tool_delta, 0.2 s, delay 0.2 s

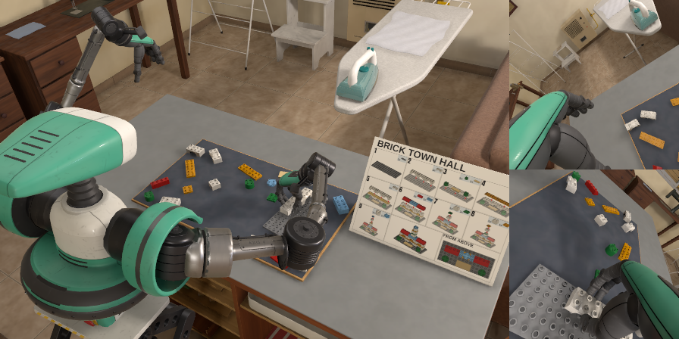R 25 1092 1133, -2 100 0, -77 -1 64, 26, tips 15 26 124, 23 67 125, 6 67 125, -10 42 56, -22 42 51. L -376 702 1344, 0 100 0, -48 0 -88, 96, tips 15 12 123, 21 -106 124, 4 -106 125, -13 -107 122, -28 -104 102. Base. Camera 1148, -5 64 77, 100 8 0

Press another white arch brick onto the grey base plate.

R496500504500500499485t502519495i500490498m500491497r500499501l500500500 L500500500 B500500500
